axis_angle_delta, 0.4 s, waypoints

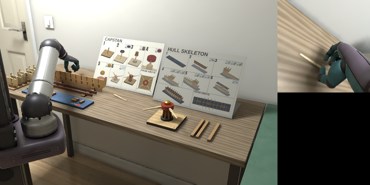R 350 658 827, 4 -12 -99, 93 36 0, 9, tips 17 30 106, 18 64 108, 6 44 74, -10 40 66, -21 39 60. Base. Camera 4 -1102 1439, 39 83 -40, 91 -42 -1

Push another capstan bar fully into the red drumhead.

position: 0.2 0.0 -2.3; gripper: 0.9; index: 0.0 0.0 0.0; middle: 0.0 0.0 0.0; ring: 0.0 0.0 -0.1; little: 0.0 0.0 0.0
base: 0.0 0.0 0.0
